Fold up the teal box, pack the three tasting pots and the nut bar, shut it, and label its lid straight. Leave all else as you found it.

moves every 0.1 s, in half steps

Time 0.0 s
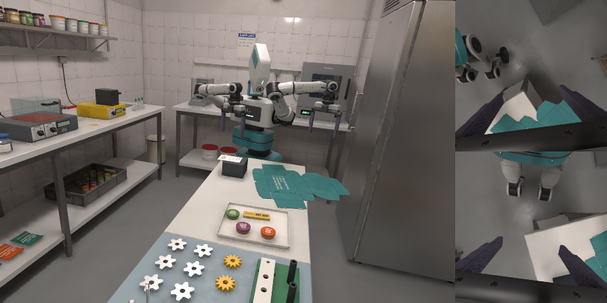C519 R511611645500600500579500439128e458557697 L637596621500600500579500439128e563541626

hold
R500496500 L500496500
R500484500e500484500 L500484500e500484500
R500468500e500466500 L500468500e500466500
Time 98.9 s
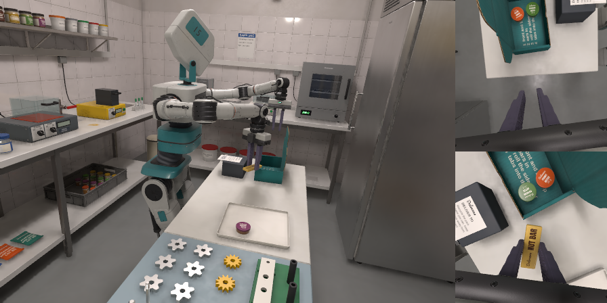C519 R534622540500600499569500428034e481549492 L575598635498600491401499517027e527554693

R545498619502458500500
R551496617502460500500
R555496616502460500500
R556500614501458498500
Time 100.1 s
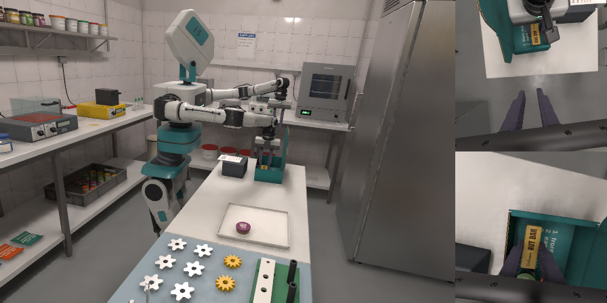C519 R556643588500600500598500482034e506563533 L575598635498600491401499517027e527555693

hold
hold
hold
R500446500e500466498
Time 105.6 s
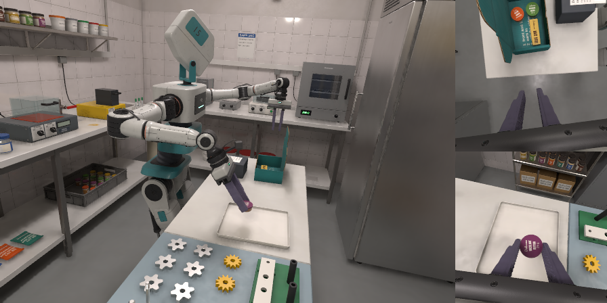C519 R521622459555583490483499401049e409563475 L575598635498600491401499517027e527555693

R513490622
R514498626
R514496628502500500500
R516496628
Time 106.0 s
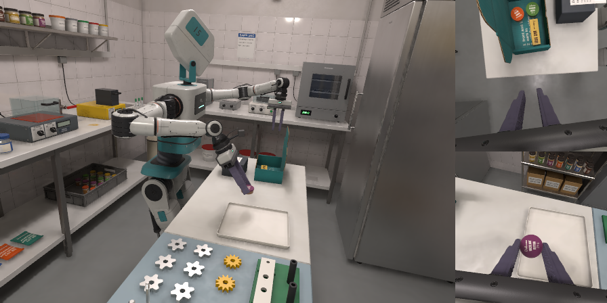C519 R524621487555583490483499402049e415562474 L575598635498600491401499517027e527555693

R522498626
R528498623e601490494 Le498500500
R531498622e618482504
R539496620
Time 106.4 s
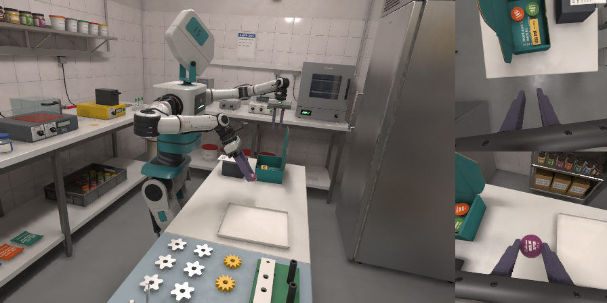C519 R530620514555583490483499402049e436560472 L575598635498600491401499517027e527555693

R543498619
R549496618
R553496617
R558496614e626488572
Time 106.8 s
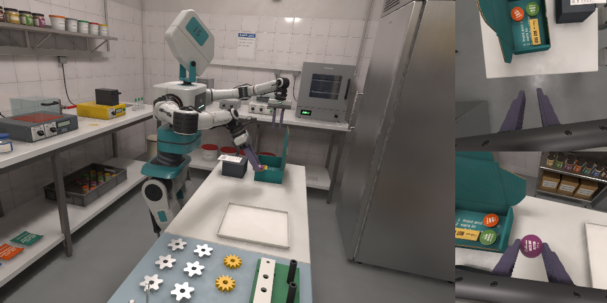C519 R541619539554583490482500402049e467557481 L575598635498600491401499517027e527555693

R562498613e618490587
R566496610500500498500e605496594
R566498610e589496596
R567496609501500498500
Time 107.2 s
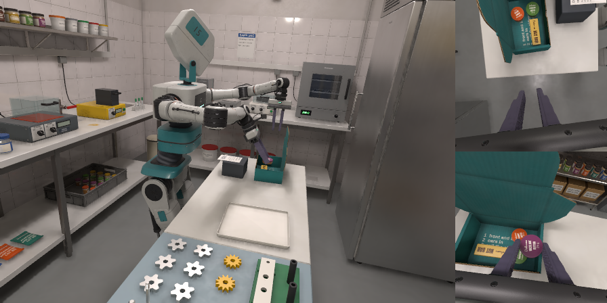C519 R556619563554583489482499402049e491556501 L575599635498600491401499517027e527555693

R567500607
R561524598
R553554582
R532590548
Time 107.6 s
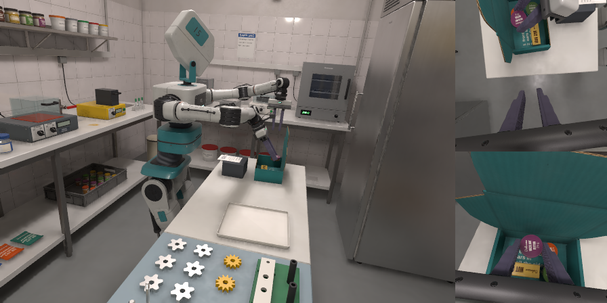C519 R568623582554583489481499402049e503560523 L575598635498600491401499517027e527555693

R512608516
R502578500e499538504
R500534498500500500510e501510504
hold
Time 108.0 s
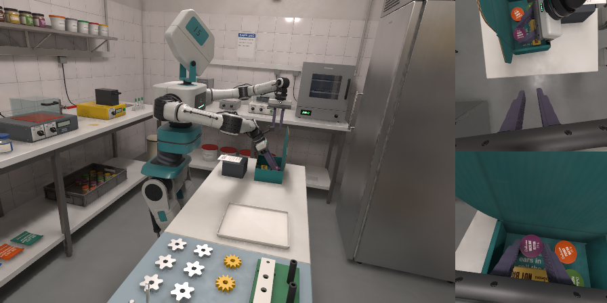C519 R571640586555583489481500402049e504568526 L575598635498600491401499517027e527555693

hold
R500500498
hold
hold
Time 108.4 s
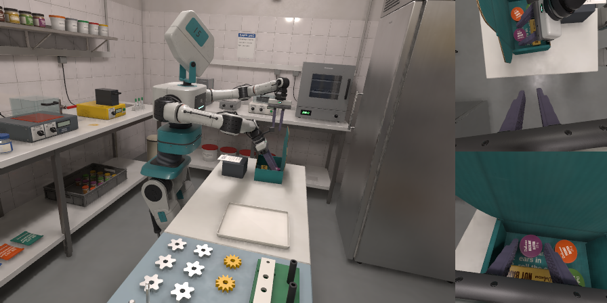C519 R571641586555583489481500402059e504568526 L575598635498600491401499517027e527555693

hold
hold
R500448500 L513484452e510466456
R496398499500496502500 L528468403500502498500
R479384489496478507500 L532460383
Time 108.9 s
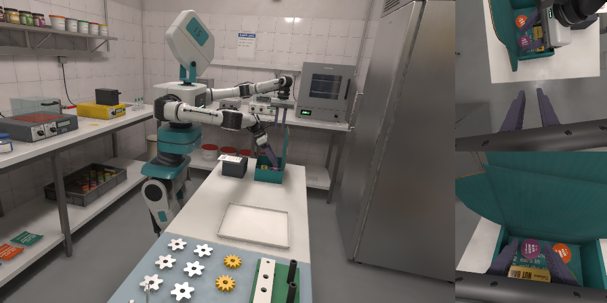C519 R571630586555583490482500402059e504562525 L577595625498600491402500518027e529550683

R456396482491458513500 L530472392501502498500
R434410475489450515500 L522494423
R417424464489450515467 L513514454
R415428457487450515500 L507516480
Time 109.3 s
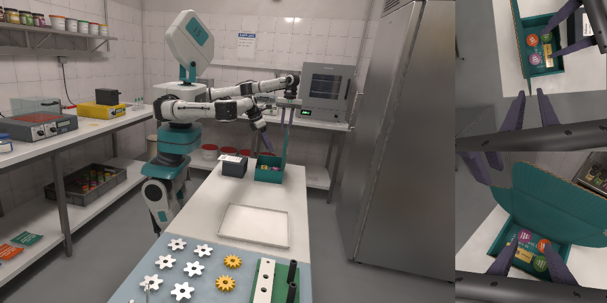C519 R560612582549587500512493401059e496550510 L581592608498600492402500519027e530546662

R426426448488448517500
R456420437488448517500
R491418430490448517500 L500500500
R528424427490450517500
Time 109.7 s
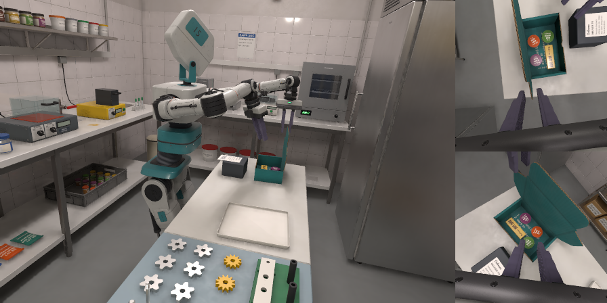C519 R547592568535593510554489416026e485544498 L582594606499600492402501519027e530547662

R555434429488450517500
R567444437487452515500
R569450444489454513500
R567468447490456511500
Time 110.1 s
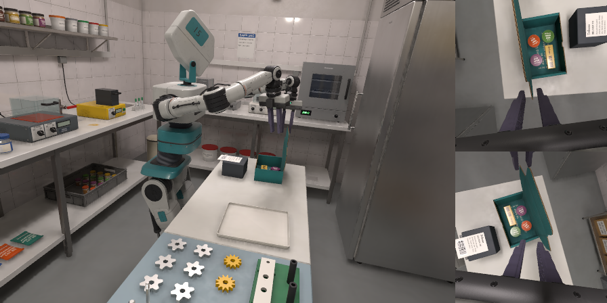C519 R560579553519597513581492442026e490540504 L582594607499600492402501519027e530547662

R564492450490458511500
R553520456488460511500
R531560474488458509500
R510584489488462509500
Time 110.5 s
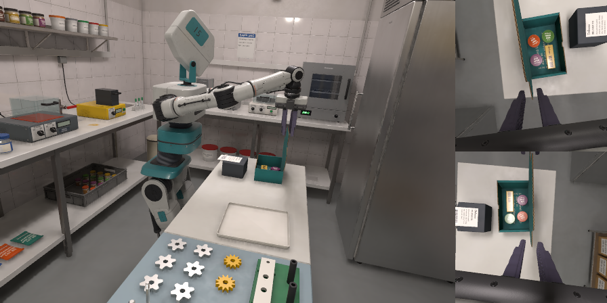C519 R570583545506599511596497471026e498540517 L582594607499600492402501519027e530547662

R503574495493476504500
R502546500496490501500
R500520498
hold
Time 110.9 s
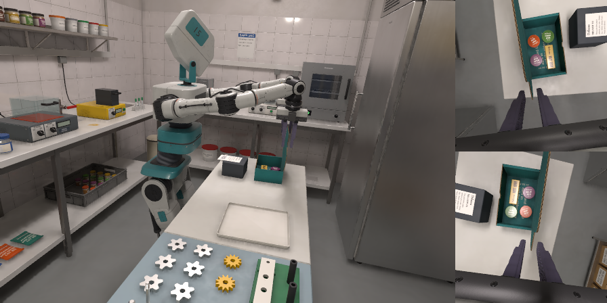C519 R571594544502600508598499482026e499545518 L582594606499600492402501519027e530547662

hold
R503522503500500500500 L500524498500498500500
R506544507500498502500 L498546499
R503552505 L500550498500498502500
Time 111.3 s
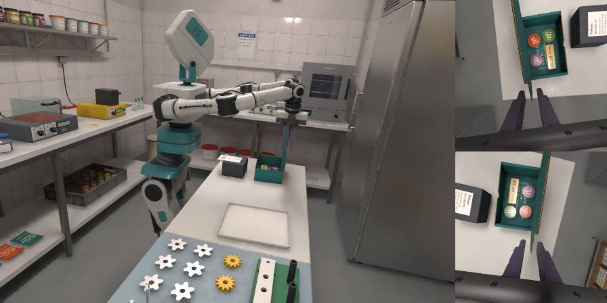C519 R571597545502600508598499482026e500548518 L582597606499600492402501518027e531549663

R501542506500498500474 L499542496500498502473
R500526502500500500500 L499526496
R500514500 L500514500
hold
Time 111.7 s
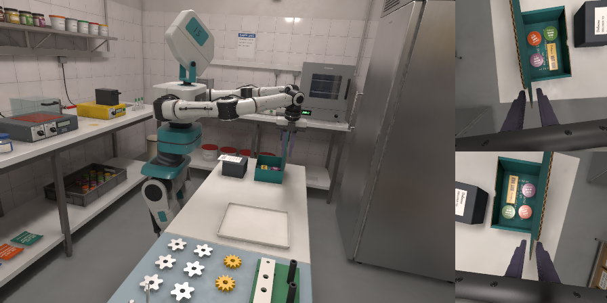C519 R571605545501600509598500483011e500551517 L582605606498600492401500517014e531553664

R500502500 L500502500
hold
hold
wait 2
R494502501500524500500 L494500499500476500500
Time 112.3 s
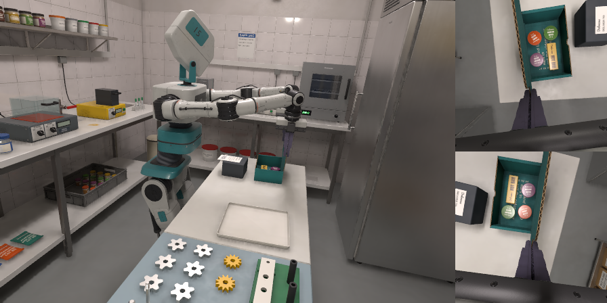C519 R571605545502600508598500480002e500551517 L582605606499600492401500515002e531553664

R488502503500550500500 L487502499498450500500
R485502506500566500500 L483502498498436500500
R485502508500572502500 L485502496498428500500
R488502509500574502500 L484502494499426502500
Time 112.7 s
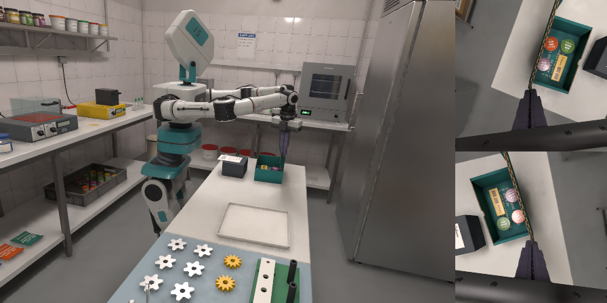C519 R568605547506600507577499436002e497551511 L578605606504600492406501466002e531553669

R488502511500574502500e494492491 L486502491498426500500
R486504512501572496500e487490480 L484502492497428497500
R483504514500572490500 L481504490496430491500
R481506515503570487500 L479506491493430487500
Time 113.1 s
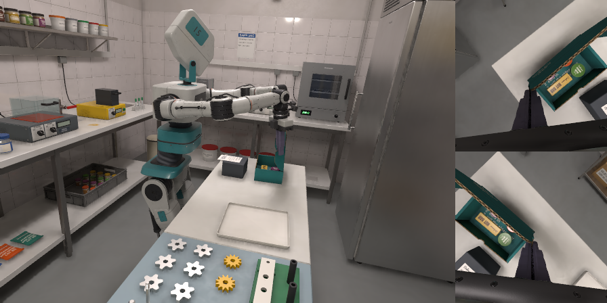C519 R565606550515599502533497406002e494549507 L574606604513599494437503423002e531553673

R483506514504568485500 L479506491490430486500
R487506515506568484500 L483506490489432488500
R489506513507564486500 L486506491489436488500
R486510512507552480500 L482508494488448482500
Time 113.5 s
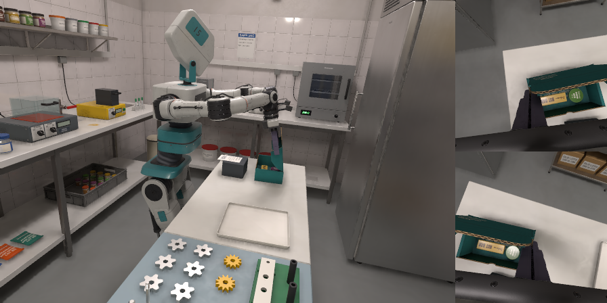C519 R562607553527596495486499401002e491548503 L570607602527596495480501402002e531553676

R481514507503538470500 L479512499487464472500
R474518504499520463500 L476518504490480465500
R471524501496508460500 L475522506491492461500
R473528500494502458500 L475528508494496456500
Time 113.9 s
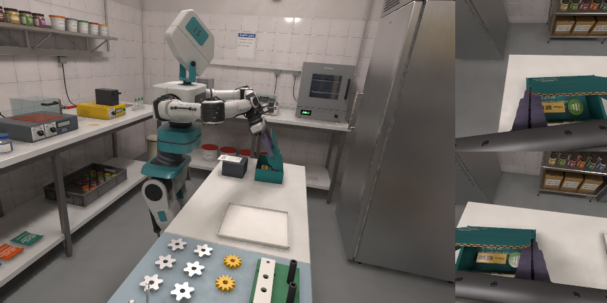C519 R557611555554584490474505403002e486551496 L565611602554584491491495401002e530555682

R475530500494502456512 L477528508494498456500
R479530499493498461500e491528488 L480528509496502460500
R483526498490496467500 L485526508500504465500
R490516500493496481500 L493516504499502480500
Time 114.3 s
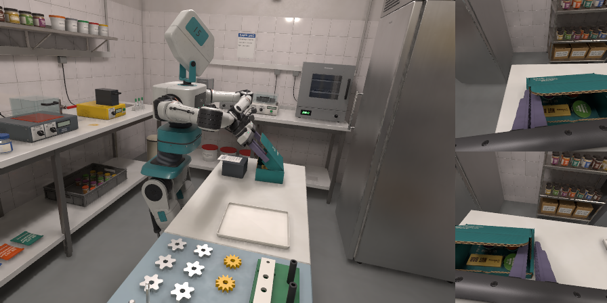C519 R552617555575565486478505403014e484557493 L561617603575564488488495401002e530561683

hold
R500500500500500500500 L500500500
hold
hold
hold
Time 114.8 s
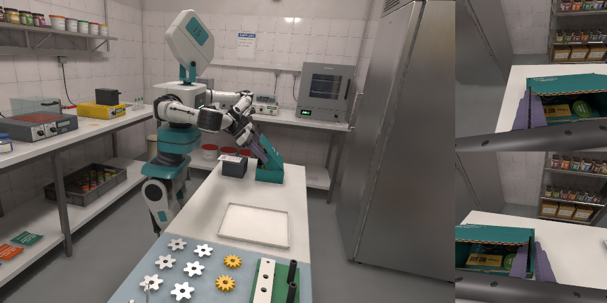C519 R552617555575564486478505403014e484558493 L561617603576564488488495401002e530561683

R476478504
R455462501500498502500
R469476473505490511500
R501502444508482523500 L498502499500500498500
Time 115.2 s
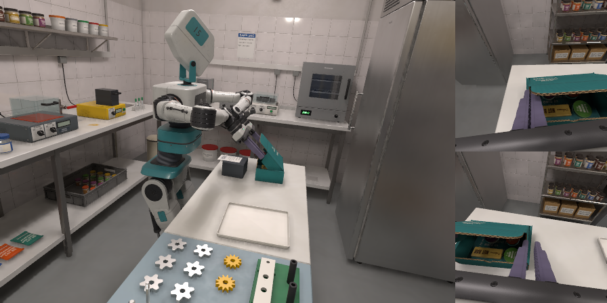C519 R546612552572569491483506402014e478555489 L561617603576564488488495401002e530561683

R534516444511478528500 L498508499500500492500
R557518462513478528500e464488480 L496512501499500486500
R569520477512478526500 L495516503498500482500e503512485
R573518488510478526540 L494516501496500483500e503508487
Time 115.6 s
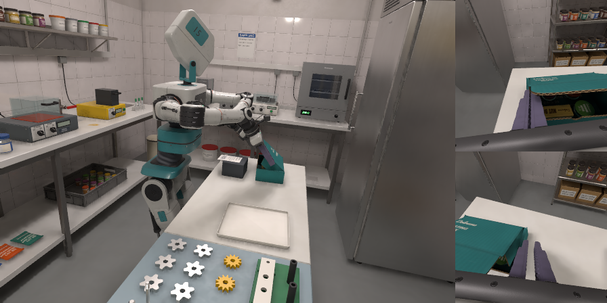C519 R557616544558581507495512401014e469553483 L560619603582556487488495401002e531564680

R568518510510476526540 L496516501496500484500e503506485
R562516536510476524540 L496516499496500484500e505498476
R546512561510478526540 L494516499498500484500e507486468
R531508577510478526540 L496512499498500490500e506474464
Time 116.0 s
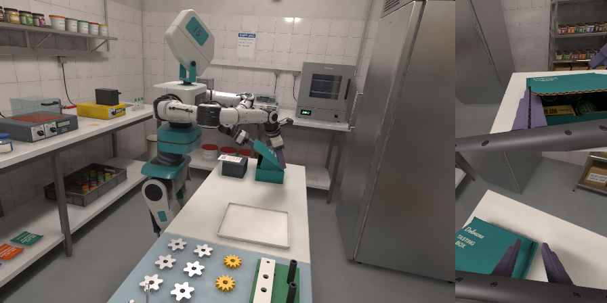C519 R571619553536590525511522403054e483554493 L558622603589543485486495401002e531563674

R524506583512478524540 L498506500499500496500
R520510582512478526540
R517516580510478526526 L500502502
R514524577510480522500
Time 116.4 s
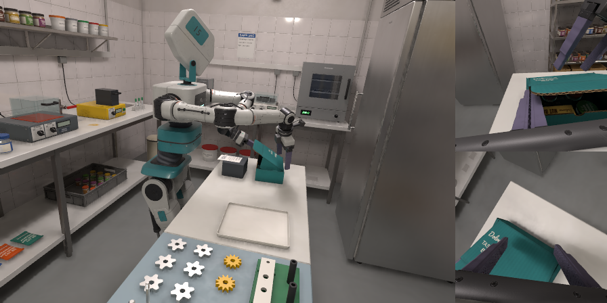C519 R575622571512592537522534409105e498557511 L558622603590542485486494401002e532561672

R508532558506488515500 Le500492500
R503534536501496506500 L500502502500500500512
R501520514
hold
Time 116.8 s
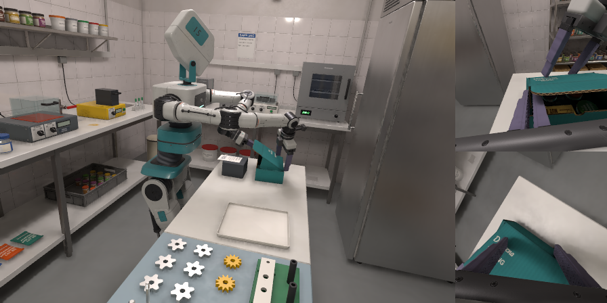C519 R576626578506592540523537410105e503562522 L558623603590542485486495401014e532560671

R500506500500500498500
L496498501
L472486503e500478482
L445472503499500504500e496450460
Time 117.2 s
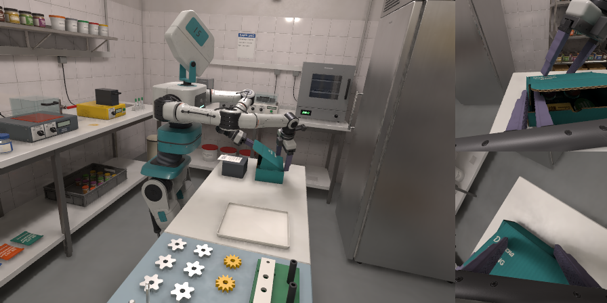C519 R576627578506591540524538411105e503562521 L554621604589542485486494401014e532559670

L438458480504502516500e493420452
L440452457509502527486e487414454
L439450445510502533500e485434464
L443450442508502535500e485456473
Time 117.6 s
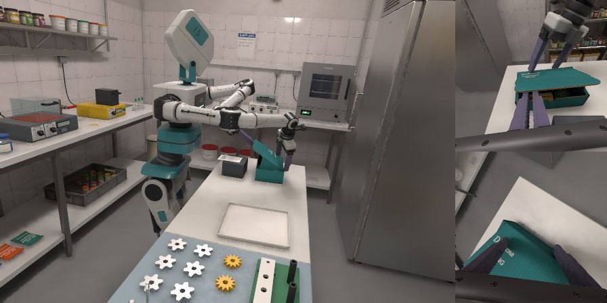C519 R576627578507591540524538411105e503562521 L540610595579560487485497401000e529543661

L452450438509502537500
L464452437508504535500
L487462446507504527500
L505476460505502519500
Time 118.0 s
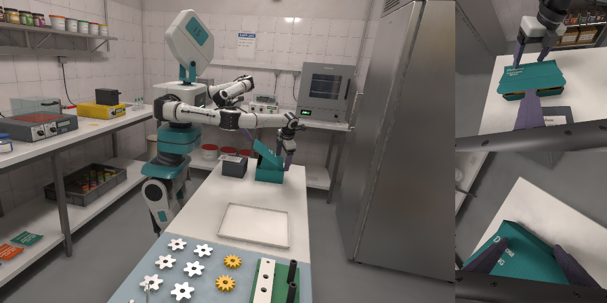C519 R576626578507591540524538411105e503562521 L535601583563577490484500401000e527537656

L509488477500502510500
hold
hold
L500502502500500500500
hold
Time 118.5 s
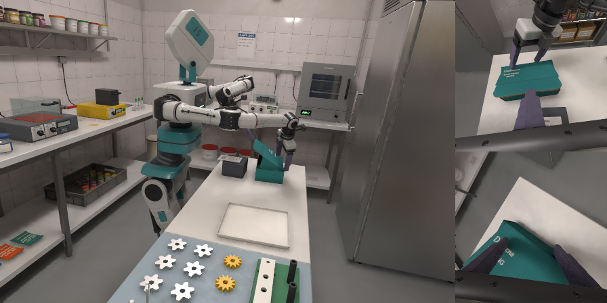C519 R576626578507591540524538411105e503562521 L535600581561579490483500401000e527537655

L502502501
R496502501 L510510500
R494500501 L516518498
L508530500
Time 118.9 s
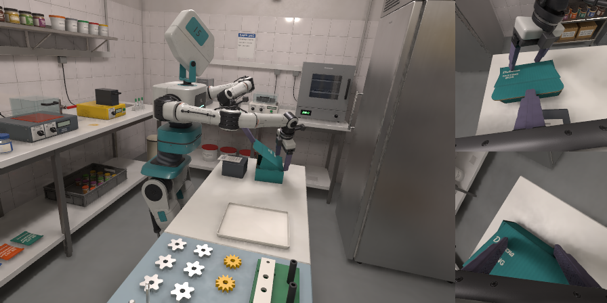C519 R575626579507591540524538410105e503562521 L537603581561579490483500401000e527538655

R498500499 L498540500
R494500499 L496546501
R490498500 L504552501
L516554498
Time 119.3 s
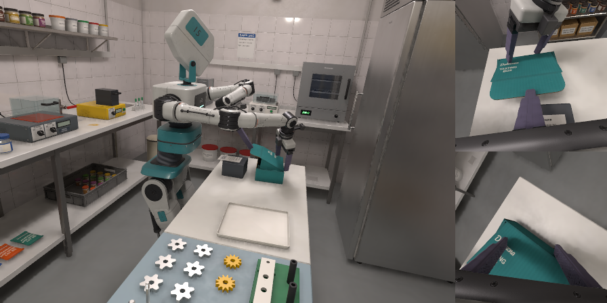C519 R576626578509592539525536410107e502561519 L535612581560580490483500401000e528543654

L528552495
L536542495
L534532496500498498500
R493500504 L528522497500500510500
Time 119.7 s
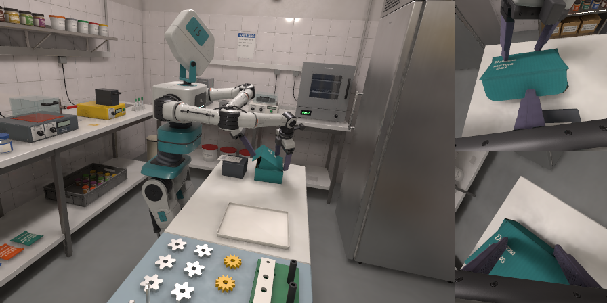C519 R575626578508591540525537410106e502561519 L540621580559580490483500401000e529548654

L528516495504500524500
L530510495506500532500
L526506496504500532500
L518502498501500520500e501502506
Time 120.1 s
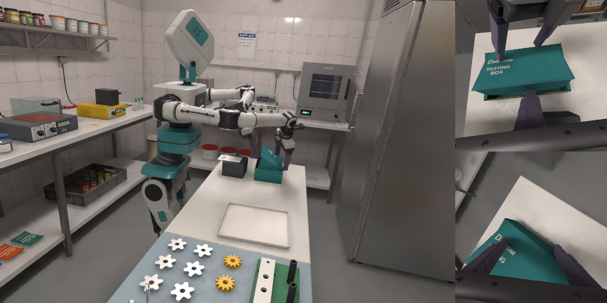C519 R575626578507592540524537410105e502561519 L544623579539592494483500401000e530551657

hold
hold
hold
L507500504501502504500
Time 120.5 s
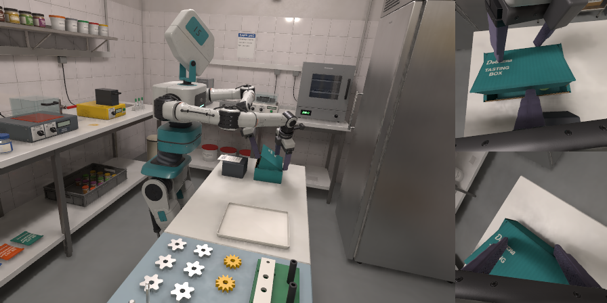C519 R575626578507591540524537410105e502561519 L545623579537593494482500402000e530551657

L510500506502506508500
R496508501500504502500 L505508505499506506500
R498516500500508502500 L500514502
R496526501 L500512502
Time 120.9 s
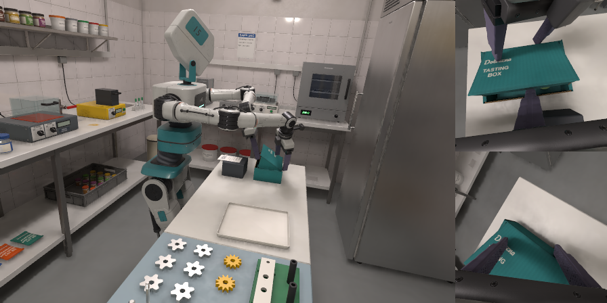C519 R575626578509591540521538410105e502561518 L545625580533594493479500402000e531552659

R496534499 L498504500
R498536499 L484496504
R501536498 L468488506
R501538498 L461474507
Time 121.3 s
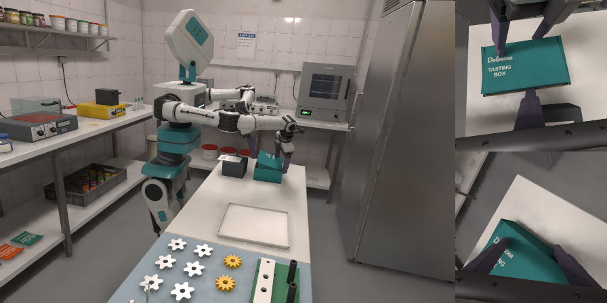C519 R575630579508591541521539410106e502564519 L540623581534594493480500402000e531552660

R503538497496502501500 L457464510496500501500
R503534497 L450464516476504512500
R503532497 L442472524454510521520
R503532497 L438486532441514527500
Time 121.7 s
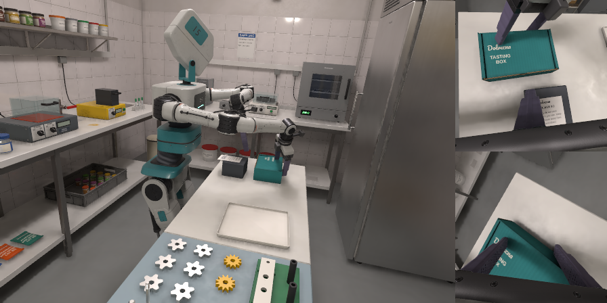C519 R575633579508590543521541411106e502566519 L528616586523592469476475406000e531552675

R503528497 L435496530435516530500
R503508495 L435500528432516533500e425584685
R503486495 L435500530432516533500
R507466496 L441498527441514527500
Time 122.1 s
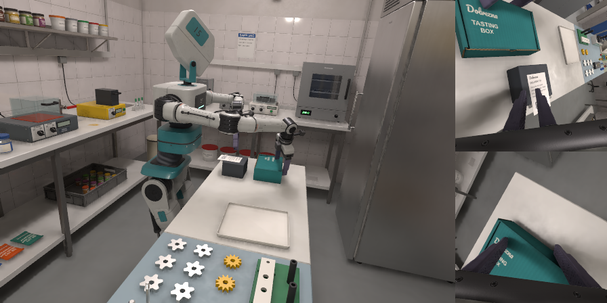C519 R575631579507591541521539410105e502565519 L513616593497569427479429433020e517569713

R512450497 L448496523448512523500
R509450496496504499460 L453500520452512522500
R507452494487514499460 L466512514457510519500
R500454492478522501460 L473520507461508516500
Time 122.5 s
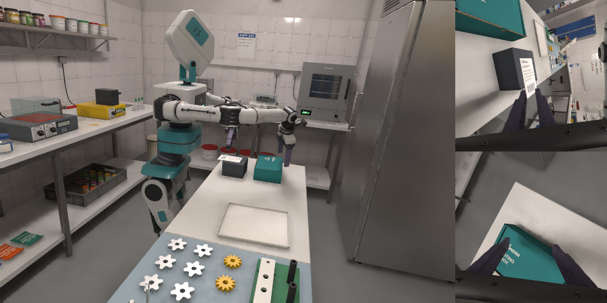C519 R577620577510594534514532406086e503558521 L504617596482539410488408463020e499579729

R498452490476526502460 L474522502461508516500
R488448486471530501460 L479528499466508514500
R477438481466536502460 L486534493474506510500
R471442480467536502460 L492528492483504506500
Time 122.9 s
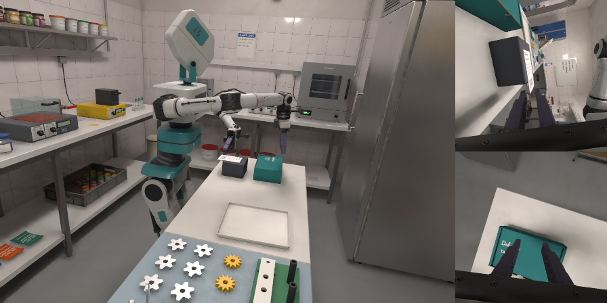C519 R573608574514599508490510401038e502545525 L501624596475515404497401485020e491594729

R473458484474528502460
R481478490484516502473
R493492496
hold
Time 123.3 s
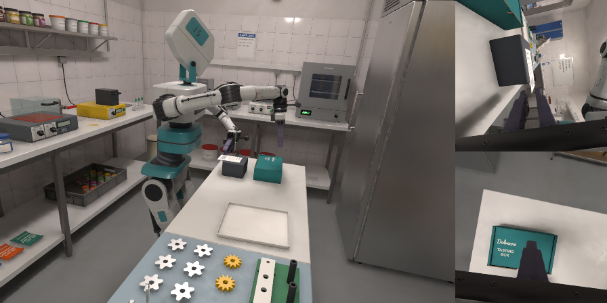C519 R570603572514599497480500402000e501539528 L501624596475514404497401487020e490596728

R500500500 L500502498
R500500500500500500500
R500500500 L500500500
L499500496
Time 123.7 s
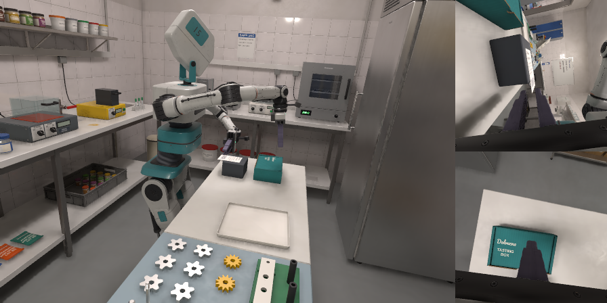C519 R570603572514599497480500402000e502539528 L500625595475514404497401486020e490596727

L493500481
L488500466
L489500462
L492500469500500500480
